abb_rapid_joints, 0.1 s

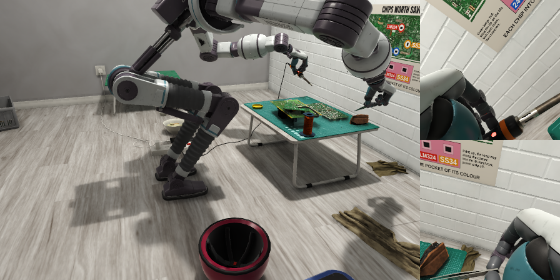R joints 119 74 -99 109 46 -27 73, 792 -358 420, 8 37 -93, 99 -12 4, 0, tips 24 48 133, 28 65 135, 9 56 79. L joints 77 49 -40 111 8 -74 39, 858 332 446, 22 35 -91, -97 3 -23, 17, tips 22 -38 154, 32 -76 153, 5 -76 152. Torso joints 58. Base. Camera -276 -1387 843, 28 87 -39, 95 -31 -2
T_ROB_R: MoveAbsJ [119.5,74.2,-99.4,108.6,46.5,-27.5,73.2], vmax, fine, tool0;
T_ROB_R: g_MoveTo 0.0;
T_ROB_R: Set_thumb [24.5,47.9,132.9];
T_ROB_R: Set_index [27.7,65.4,135.0];
T_ROB_R: Set_middle [8.9,56.2,78.6];
T_ROB_L: MoveAbsJ [76.8,48.5,-40.2,111.1,8.3,-73.6,39.0], vmax, fine, tool0;
T_ROB_L: g_MoveTo 17.2;
T_ROB_L: Set_thumb [21.8,-38.1,154.4];
T_ROB_L: Set_index [31.7,-75.6,152.7];
T_ROB_L: Set_middle [5.3,-75.9,151.5];
Set_torso [57.5];
Set_base [0.0,0.0,0.0];

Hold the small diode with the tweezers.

T_ROB_R: MoveAbsJ [122.1,78.5,-101.9,107.2,56.2,-24.1,62.4], vmax, fine, tool0;
T_ROB_R: g_MoveTo 0.5;
T_ROB_R: Set_thumb [25.7,55.2,129.5];
T_ROB_R: Set_index [28.6,59.2,131.4];
T_ROB_R: Set_middle [8.9,55.8,79.0];
T_ROB_L: MoveAbsJ [79.7,43.2,-43.3,110.9,5.3,-78.5,38.0], vmax, fine, tool0;
T_ROB_L: g_MoveTo 2.1;
T_ROB_L: Set_thumb [22.5,-56.3,149.4];
T_ROB_L: Set_index [31.3,-67.9,150.4];
T_ROB_L: Set_middle [5.6,-70.1,148.8];
Set_base [-0.2,0.0,0.0];
